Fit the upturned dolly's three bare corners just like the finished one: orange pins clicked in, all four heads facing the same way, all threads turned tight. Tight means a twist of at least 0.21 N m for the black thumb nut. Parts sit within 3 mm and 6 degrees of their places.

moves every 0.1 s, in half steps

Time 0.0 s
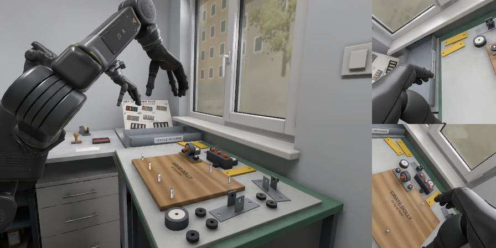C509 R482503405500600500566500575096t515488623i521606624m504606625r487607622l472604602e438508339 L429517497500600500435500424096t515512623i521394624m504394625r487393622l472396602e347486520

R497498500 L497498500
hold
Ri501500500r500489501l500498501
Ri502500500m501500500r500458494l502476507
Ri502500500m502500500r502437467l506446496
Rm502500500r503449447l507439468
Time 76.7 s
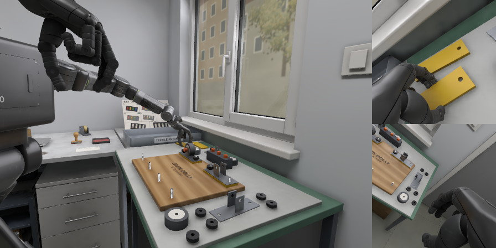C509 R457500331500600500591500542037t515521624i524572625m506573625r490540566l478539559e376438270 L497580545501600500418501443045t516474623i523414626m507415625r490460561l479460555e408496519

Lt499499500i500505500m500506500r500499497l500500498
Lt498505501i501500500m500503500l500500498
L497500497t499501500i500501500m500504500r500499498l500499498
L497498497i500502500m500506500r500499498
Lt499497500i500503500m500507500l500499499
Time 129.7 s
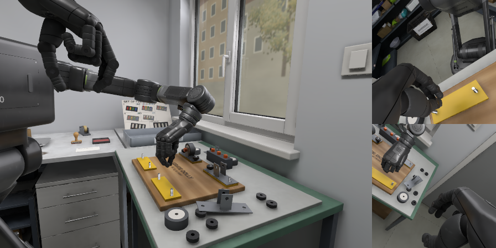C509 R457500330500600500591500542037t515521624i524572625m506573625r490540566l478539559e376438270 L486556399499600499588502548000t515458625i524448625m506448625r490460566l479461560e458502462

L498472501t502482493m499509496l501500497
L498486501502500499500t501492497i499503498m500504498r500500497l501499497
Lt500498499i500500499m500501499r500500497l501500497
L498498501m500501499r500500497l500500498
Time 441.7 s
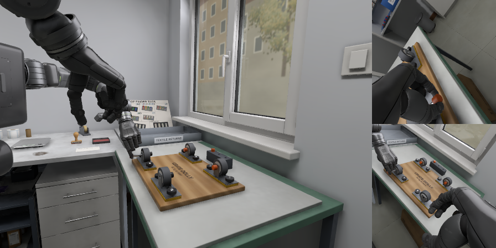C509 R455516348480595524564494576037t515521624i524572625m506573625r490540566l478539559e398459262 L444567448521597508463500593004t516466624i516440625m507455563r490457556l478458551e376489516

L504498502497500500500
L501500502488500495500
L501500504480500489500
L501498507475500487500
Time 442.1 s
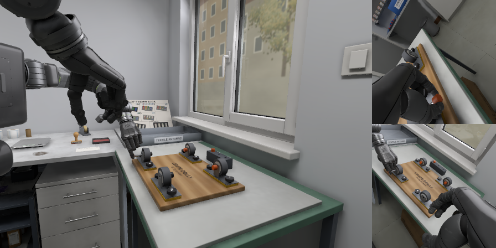C509 R455516348480595524564494576037t515521624i524572625m506573625r490540566l478539559e398459262 L444567448524597501464508593004t516466624i516440625m507455563r490457556l478458551e373490517

L501498507477500488500
L503498503499500498500
L506498498522500510500
L509496492533500517500
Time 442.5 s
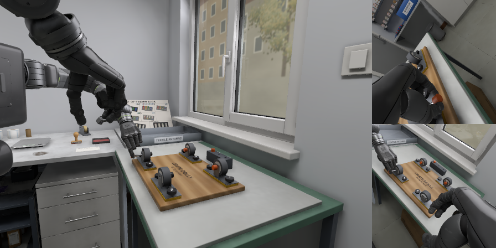C509 R455515348480595524564494576037t515521624i524572625m506573625r490540566l478539559e398459262 L445567448525597499464511593004t516466624i516440625m507455563r490457556l478458551e372490517

L508498493536498517500
L506500495534500515500
L506498498521500509500
L501498502492500497500
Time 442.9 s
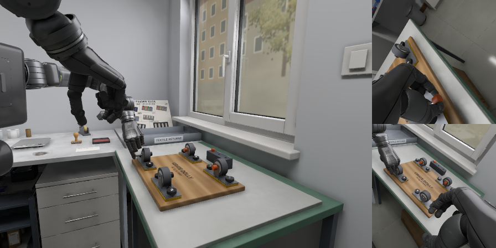C509 R455516348480595524564494576037t515521624i524572625m506573625r490540566l478539559e398459262 L446567448515597519464487592004t517466624i516440625m507455563r490457556l478458551e382488514

L498496507475500487500
L499498508481500490500
L501498504493500495500
hold
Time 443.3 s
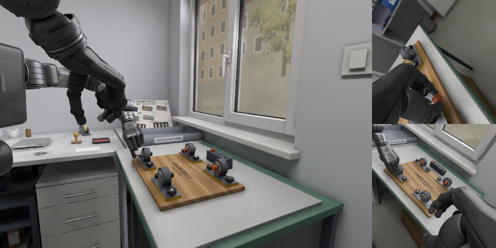C509 R455515348480595524564494576037t515521624i524572625m506573625r490540566l478539559e398459262 L446567449521597508464500593004t517466624i516440625m507455563r490457556l478458551e377489516

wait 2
Lt500476490
Lt500485495i502515495
Lt500497499i500503499
Lt500501500i500499500
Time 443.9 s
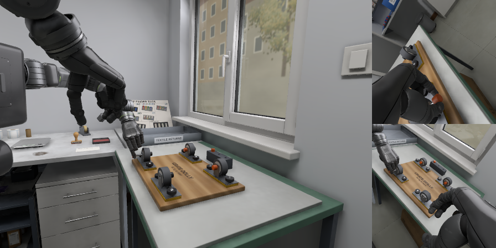C509 R455516348480595524564494576037t515521624i524572625m506573625r490540566l478539559e398459262 L446567449521597508464500593005t517467624i516439625m507455563r490457556l478458551e376489516

Lt500501500i500499500
Lt500502500i500499500
Lt500502500i500498500
Lt499508500i500493500m500501503r500502502l500501502
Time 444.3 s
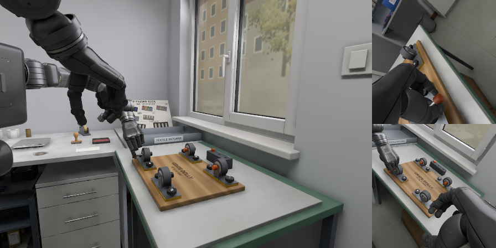C509 R455516348480595524564494576037t515521624i524572625m506573625r490540566l478539559e398459262 L446567449521597508464500593008t517469624i516437626m507455563r490457556l478458551e376489516

L499498498t499509500i500491500m500500504r500501504l500501503
R499498498 Lt499507500i500494500m500502508r500502507l501502506
Lt499503500i499497500m500501507l501501503
Lm500500506r500500504l501502504
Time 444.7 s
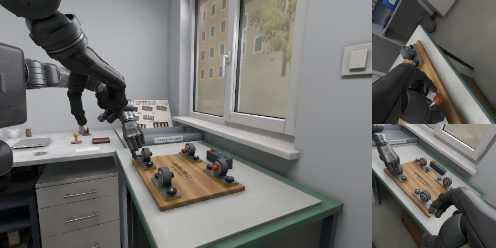C509 R455516348480595524564494576037t515521624i524572625m506573625r490540566l478539559e398459262 L446567449521597508464500593019t516477624i516429626m507457570r490459562l478460556e376489516

Lm500499504r500500502l501501503
Lr500500502
Lr500500502l500500502
Lr500500502
Lr500501501
hold
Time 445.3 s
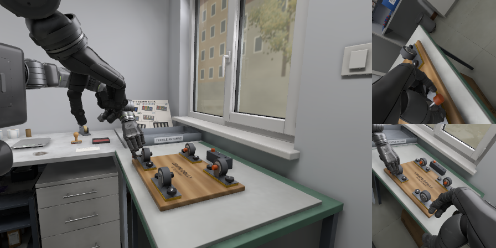C509 R455516348480595524564494576037t515521624i524572625m506573625r490540566l478539559e398459262 L446567449521597508464500593021t515478624i515428626m507456574r490460566l479461559e376489516

hold
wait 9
L499482498t500504500i500496500
L496462498500498500500t500509500i500491500
L495446497500494500500t500514500i500486500
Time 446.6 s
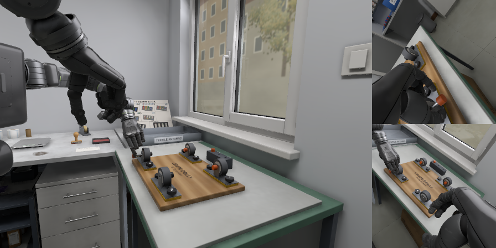C509 R455516348480595524564494576037t515521624i524572625m506573625r490540566l478539559e398459262 L446564449521597508463500593026t515481625i515425626m507456574r490460566l479461559e375489516

L495440497498486501500t500517500i500484500
L499450498497466505500t500518500i500483500
L502464499497446508500t500518499i500483499
L506472500494432508500t500514499i500487498
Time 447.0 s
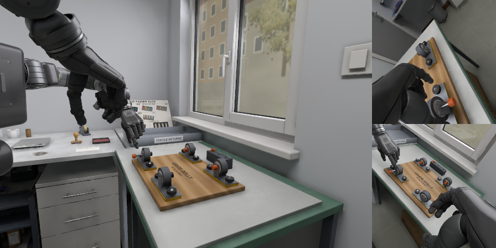C509 R455515348480595524564494576037t515521624i524572625m506573625r490540566l478539559e398459262 L445554449516598511444500583059t515503625i515402626m507456574r490460566l479461559e372488517

L513474502492426507500
L515478505492426507500
L519482507492428507500
L522488510491428505500e539488490
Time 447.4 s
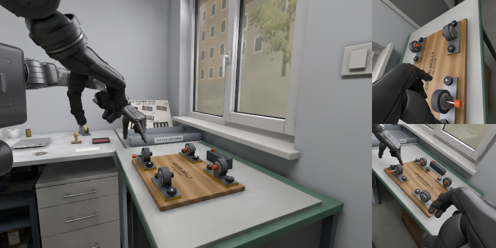C509 R455516348480595524564494576037t515521624i524572625m506573625r490540566l478539559e398459262 L448550450505599511410500544069t515511623i515398625m507456574r490460566l479461559e375487516

L523496512490428503500
L522502510490430501500
L518508508492432499500
L514514507492432499500
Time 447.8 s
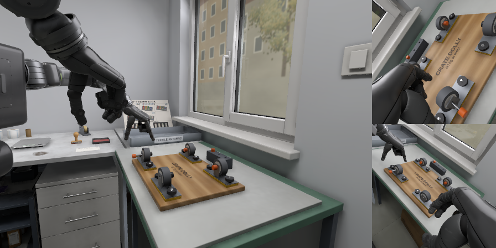C509 R455515348480595524564494576037t515521624i524572625m506573625r490540566l478539559e398459262 L452550452500600505400500495069t515511623i515398625m507456574r490460566l479461559e384486513

L511518506490434498500
L505524503493450498500
L500530500496466498500
L497534500499482498500
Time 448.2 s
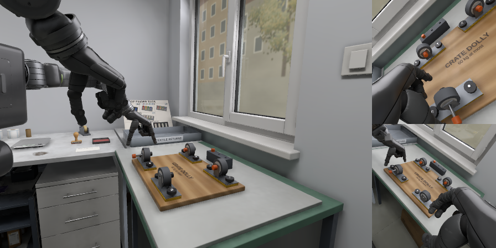C509 R455516348480595524564494576037t515521624i524572625m506573625r490540566l478539559e398459262 L454555452500600500409500459069t515511623i515398625m507456574r490460566l479461559e392489509

L497534500
L497528500
L500522500
L500518500e506502495
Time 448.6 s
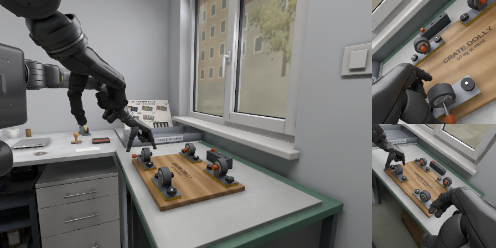C509 R455516348480595524564494576037t515521624i524572625m506573625r490540566l478539559e398460262 L454562453500600500410500456069t515511623i515398625m507456574r490460566l479461559e394491508

L499516498e506496498
L497512500e503500497
L497510500
hold
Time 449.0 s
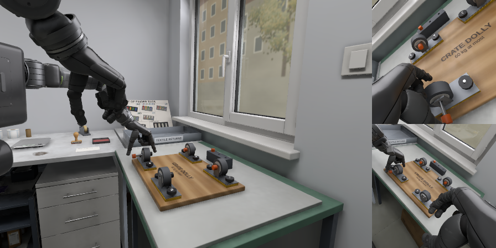C509 R455516348480595524564494576037t515521624i524572625m506573625r490540566l478539559e398459262 L454565453500600500410500457069t515511623i515398625m507456574r490460566l479461559e395491508

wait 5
L497498500
hold
hold
hold
L500502500t500491501i500505501
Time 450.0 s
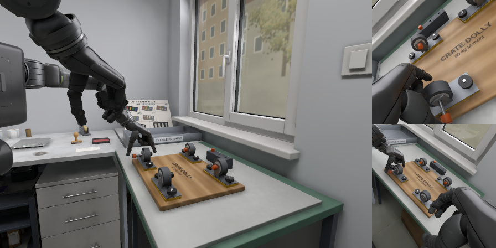C509 R455516348480595524564494576037t515521624i524572625m506573625r490540566l478539559e398459262 L454565453500600500410500457069t515511623i515398625m507456574r490460566l479461559e395491508

L501506502t500486501i500511501
L500508500501502502500t500486501i500510500
L500504500t500495500
L500502500500500500500t500488502i500505502m500500499r500500499l500500499
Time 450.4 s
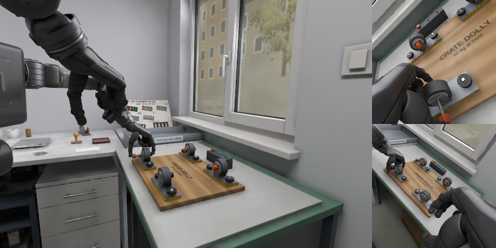C509 R455516348480595524564494576037t515521624i524572625m506573625r490540566l478539559e398459262 L454566453499600500410499457056t515502624i515406625m507456574r490460566l479461559e395492508

Lt502468500i502525503m500500497r500500497l500499498
L501500502t503448493i504546496l501500497
L503500503t504444489i505554492m500500497r500500497l501499497
L503502500t504450488i505553489m500500497r500500497
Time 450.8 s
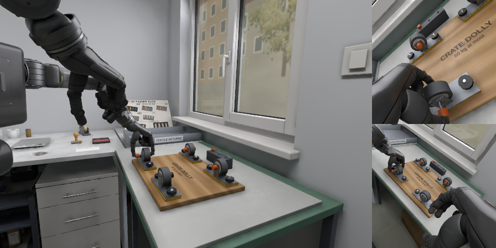C509 R455516348480595524564494576037t515521624i524572625m506573625r490540566l478539559e398459262 L455566453500600500410500456033t516482625i517413628m507456571r490460562l479460556e395492508

L503502500t504452486i504552486m500500497r500500497l501499498
L500502494t503458482i500556476m500500497r500500497l500500498
L503500503t504456479i490543479m500500497r500500497l500500498
Lt509456480i497544479m500500497l500500498
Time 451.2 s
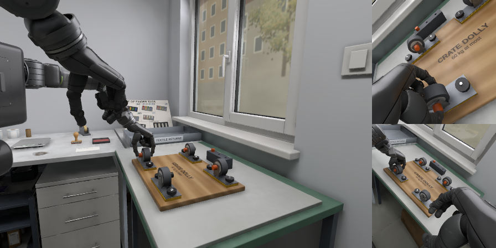C509 R455516347480595524564494576037t515521624i524572625m506573625r490540566l478539559e398459262 L456567452499600499409499458024t510479624i522424627m507456567r490460559l479460553e396492507

L500498516t506503501i493500498m500500506r500500505l500501505
L503496516t506505501i491500498m500500506r500500505l500501505
L503498516t507505501i491500498m500500506
Lt505502500i492499498r500500502l500500502
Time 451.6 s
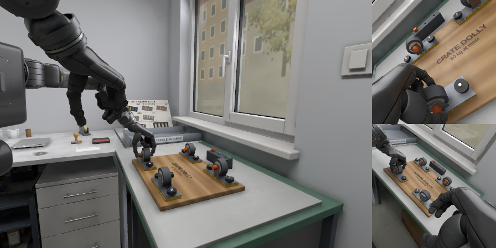C509 R455516347480595524564494576037t515521624i524572625m506573625r490540566l478539559e398459262 L457567451499600499409499460028t517484625i518426625m507457571r490460564l479461558e396492507

L499496520m499500503r500500502l500500502
Lt499499500i493498499m499500504
Lt497499500i493497499r500500502
L496498522t497497500i495497500
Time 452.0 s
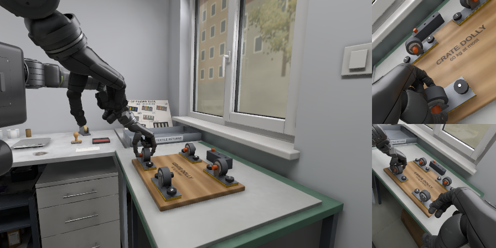C509 R455516348480595524564494576037t515521624i524572625m506573625r490540566l478539559e398459262 L457566451500600499408499460027t516484625i517426625m506457575r490460566l478461560e396492507

Lt499495499i498502500m500499500
Lt500478496i500518496m500500498r500499498l501500498
Lt503462488i503534488m500500497r500500497l501500497
Lt504454482i504542481m500500497r500500497
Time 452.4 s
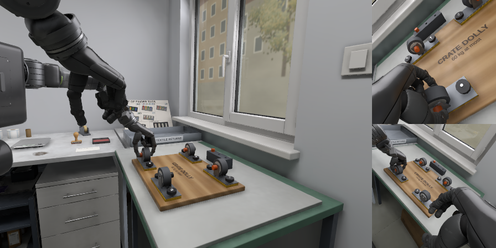C509 R455516348480595524564494577037t515521624i524572625m506573625r490540566l478539559e398459262 L457566452500600499409499458025t521482624i524428626m506457573r490460564l479461558e396492507

Lt500456483i500539483m501500497r500500497l501500497
Lm501500497r500500497
Lt494508502i497497501m500500503r500500502l500500502
Lt494510502i497497501r500500502
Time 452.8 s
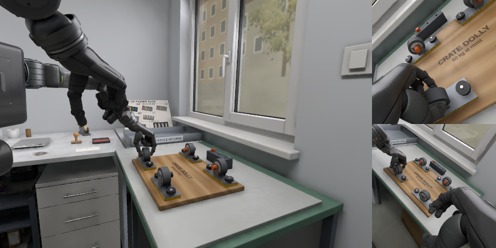C509 R455516348480595524564494576037t515521624i524572625m506573625r490540566l478539559e398459262 L457566452500600499409500458015t519472623i519429626m506457572r491460563l479461557e396492507

Lt493511502
Lt492510501i496498500r500500502l500500502
Lt492509500
Lt492508500i496497499
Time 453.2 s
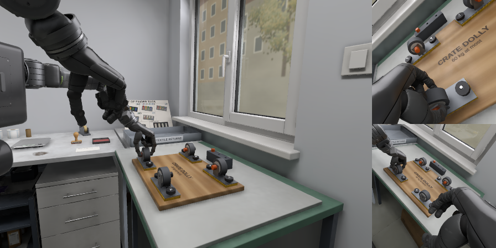C509 R455516348480595524564494576037t515521624i524572625m506573625r490540566l478539559e398459262 L457566452500600499409500458021t517478624i518429626m506456574r491460566l479461560e396492507

L493502514t492509500i495496499
L495502510t492514500i494490499
L497500505t492521498i492482498
L498500504t493523497i492477498
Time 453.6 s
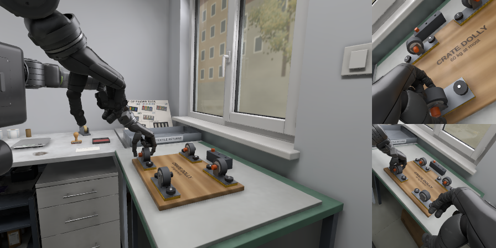C509 R455516348480595524564494576037t515521624i524572625m506573625r490540566l478539559e398459262 L457566451500600499409499458040t510495624i515424625m506456574r491460566l479461560e396492507

L503500503t502508499i492476497
Lt505498501i494476497
L504498507t506493502i497485498
Li502505502
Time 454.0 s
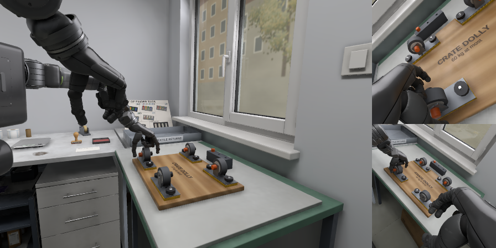C509 R455516348480595524564494577037t515521624i524572625m506573625r490540566l478539559e398459262 L458566452500600500410500457054t514497624i511399623m506456574r491460566l479461560e397492506

L499494498i504511502
Li504511502
L497498500t500499500
hold
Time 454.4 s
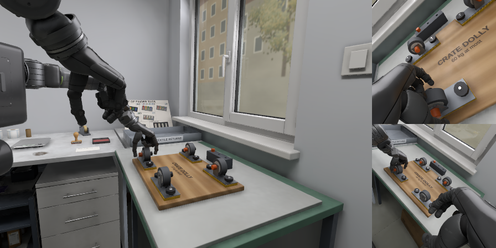C509 R455516348480595524564494576037t515521624i524572625m506573625r490540566l478539559e398459262 L458566452500600500410500457047t515495625i515412625m506456574r491460566l479461560e397492506

L498498501
hold
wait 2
L499480498t500496500i500506500
L499460498t500490500i500512500
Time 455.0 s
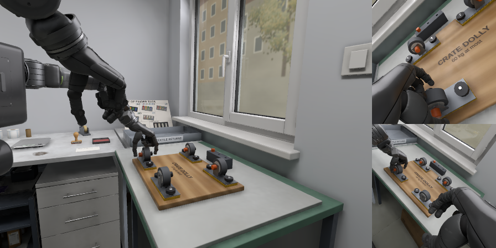C509 R455516348480595524564494576037t515521624i524572625m506573625r490540566l478539559e398459262 L458565452500600500410500457045t515494625i515413625m506456574r491460566l479461560e397492506

L503446503499498498500t500490500i500513500
L511446506495498497500t500490500i500512500
L534462518486494493500t500491500i500505500e482486510
L560480530480490489500t500491500i500505500e485494507
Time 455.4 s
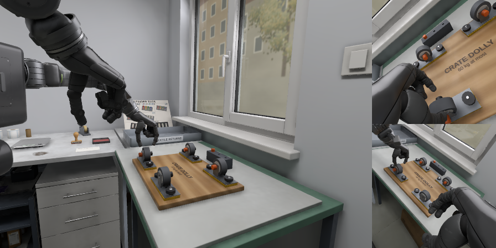C509 R455516348480595524564494576037t515521624i524572625m506573625r490540566l478539559e398459262 L461555453502600495411500455025t515482625i515427625m506456574r491460566l479461560e394488508

L585494543473486484500t501491498i501512498m500500499r499499499l500500499e487504506
L603498552467484481500t500500499i500502500m500500501r499500500l500500499e493510504
L613500558465482478500t500494499i500505499m501500500e506510498
L616500558465482475500t500501501i499496501m500500501r500500501l500500501
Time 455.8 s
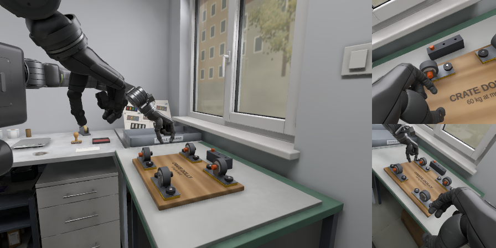C509 R455516348480595524564494576037t515521624i524572625m506573625r490540566l478539559e398459262 L482555462515596475416499446017t515476624i515433625m506457574r490460565l479461559e393490509

L618498557467480473500
L615500557468480472500
L614502555468482472500
L612502554470482471500e547530465
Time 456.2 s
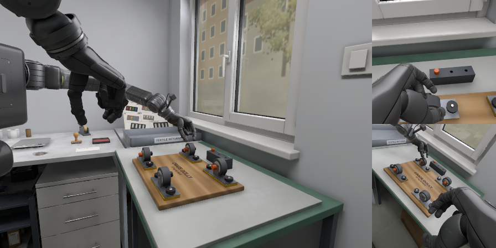C509 R455516348480595524564494576037t515521624i524572625m506573625r490540566l478539559e398459262 L507554473536583457424499435017t515476624i515431625m506457575r490460566l478461560e399495505

L607502550471482469500e553532457
L599502544475482471500
L574502534482486479500
L554502522487490485500
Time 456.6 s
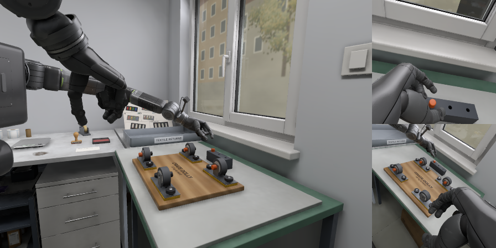C509 R455516348480595524564494576037t515521624i524572625m506573625r490540566l478539559e398459262 L528554482555565448431500427017t515476624i515431625m506457575r490460566l478461560e410501496

L527500513492494491500
hold
hold
hold
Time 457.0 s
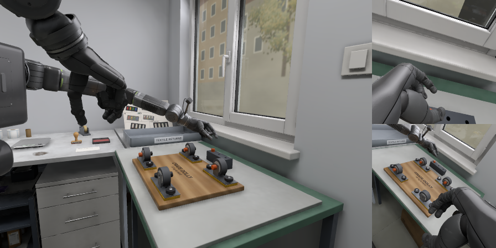C509 R455516348480595524564494576037t515521624i524572625m506573625r490540566l478539559e398459262 L532554483559561447433500426017t515476624i515431625m506457575r490460566l478461560e412502493

L500518500
L500540500
L500554500
L499552498502498499500
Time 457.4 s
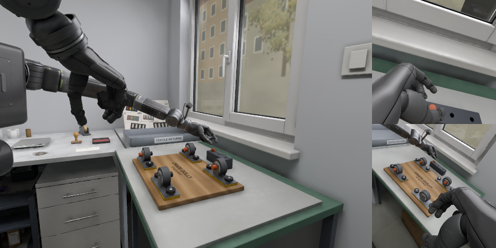C509 R455516348480595524564494576037t515521624i524572625m506573625r490540566l478539559e398459262 L532562483559562447433500426017t515476624i515431625m506457575r490460566l478461560e414506490

L497544500
L497536500
L500518500
hold
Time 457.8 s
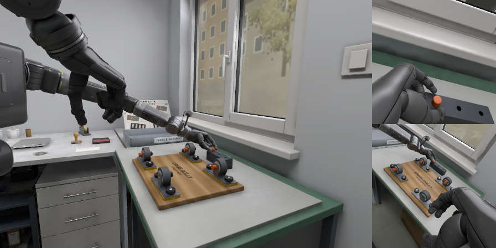C509 R455516348480595524564494576037t515521624i524572625m506573625r490540566l478539559e398459262 L532570483559561448434501425018t515476625i515431625m506457575r490460566l478461560e415511486

hold
L497496500
Lt500496500i500503500
Lt500498500i500505500
Li500505500
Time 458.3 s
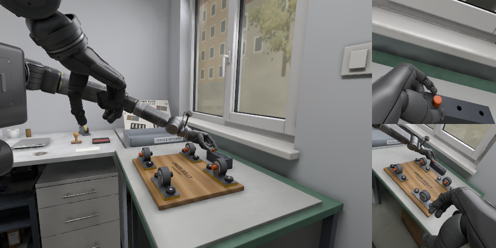C509 R455516348480595524564494576037t515521624i524572625m506573625r490540566l478539559e398459262 L532570484559562448434501425017t515476625i515433626m506457575r490460566l478461560e415511487

Li500505500
Li501505500
Lt500494499i501504499m500500499
Lt501487497i502510496m500500497r500500498l500500498
Lt501481495i502516494r500500497l501500497
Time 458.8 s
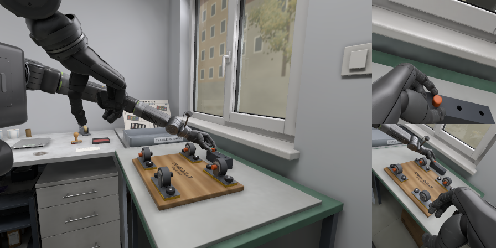C509 R455516348480595524564494576037t515521624i524572625m506573625r490540566l478539559e398459262 L532570483559562448434501425015t515476625i516435626m506456573r490460565l478461559e415511487

Lt501480495i502518494m500500497
Lm500500497r500500497l501499497
Lm500500497r500500497
Lm500500497l501500498
L498496501m500500497r500500497l500500498
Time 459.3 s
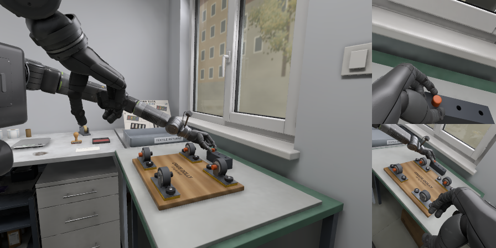C509 R455516348480595524564494576037t515521624i524572625m506573625r490540566l478539559e398459262 L532569483559561448434501425015t515475625i515435626m506456568r490460561l479460555e415511487

L498492501
L498486501m500500497r500499497l500500498
L498470501
L500452503t503482495i502511496m500500497r500499498l500499498e495472515
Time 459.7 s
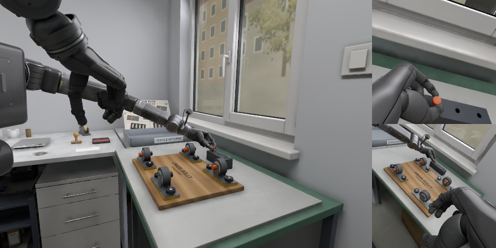C509 R455516348480595524564494576037t515521624i524572625m506573625r490540566l478539559e398459262 L532566484559562448434501425005t515469624i516442624m506456565r490459558l479460553e414510488

L499438498501502502500t502488497m500499498r500499498e497454518
L499428498503504503500t501493499i501505499m500499498
L497436497505510506500t500494499r500499499l500499499
L496446495508514509500t500495499i501504499r499498499
